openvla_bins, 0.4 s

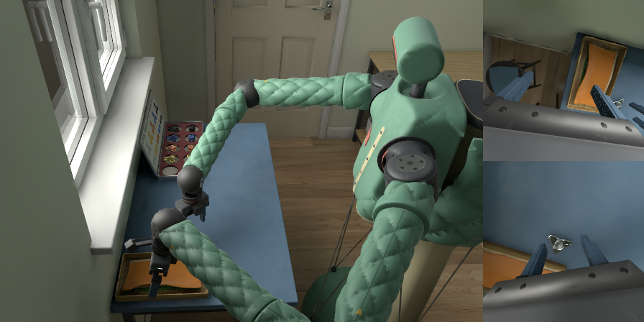R -172 222 1549, -2 78 63, 78 -38 50, 64. L -241 318 1202, -28 76 59, -5 -63 78, 110. Base. Camera 1217, 2 -78 -63

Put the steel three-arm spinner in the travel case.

133 142 119 127 136 134 148 128 128 128 128 128 128 255 128 128 128
